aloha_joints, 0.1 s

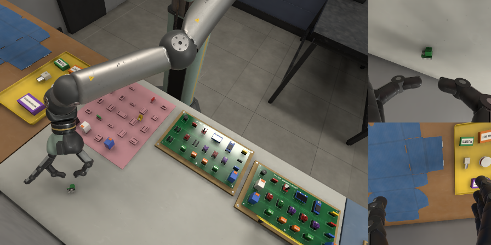R joints -34 136 23 90 -69 37 30, 536 -449 333, 0 0 -100, 0 100 0, 126, tips 0 -75 145, 23 74 147, 0 74 147, -23 74 147. L joints 65 7 -72 45 -53 -61 53, 768 157 59, 50 39 -77, -66 75 -5, 21, tips 0 20 129, 23 -97 134, 0 -18 131, -23 -100 132. Torso joints 780. Base. Camera 795 484 728, -51 -21 -84, -56 82 13
[1.141, 0.130, -1.260, 0.781, -0.925, -1.071, 0.922, 0.17, 0.000, 0.020, 0.129, 0.023, -0.097, 0.134, 0.000, -0.018, 0.131, -0.023, -0.100, 0.132, -0.587, 2.379, 0.407, 1.575, -1.205, 0.643, 0.532, 1.00, 0.000, -0.075, 0.145, 0.023, 0.074, 0.147, 0.000, 0.074, 0.147, -0.023, 0.074, 0.147, 0.780, 0.000, 0.000, 0.000]

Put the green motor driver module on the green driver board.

[1.128, 0.105, -1.284, 0.727, -0.829, -1.064, 0.931, 0.16, 0.000, 0.020, 0.129, 0.023, -0.103, 0.129, 0.000, -0.018, 0.131, -0.023, -0.104, 0.128, -0.588, 2.379, 0.407, 1.575, -1.205, 0.644, 0.532, 1.00, 0.000, -0.075, 0.145, 0.023, 0.074, 0.147, 0.000, 0.074, 0.147, -0.023, 0.074, 0.147, 0.780, 0.000, 0.000, 0.000]
